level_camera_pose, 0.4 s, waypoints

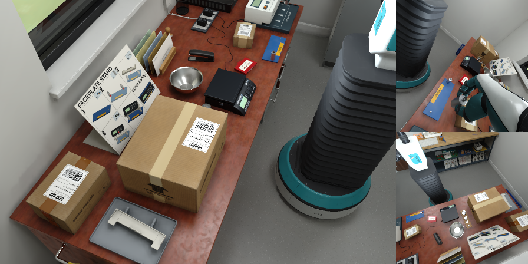R 469 1009 1691, -1 100 0, -38 0 -93, 17, tips 14 31 125, 24 62 125, 6 63 125, -10 43 56, -22 42 51. Base. Camera 1284, -1 79 62, 100 1 0
R617752673499600500462500407017t500500500i500500500m500500500r500500500l500500500 B500500500

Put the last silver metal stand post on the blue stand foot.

R619793672500600500463500407002t502523492i498488496m499488495l501500500
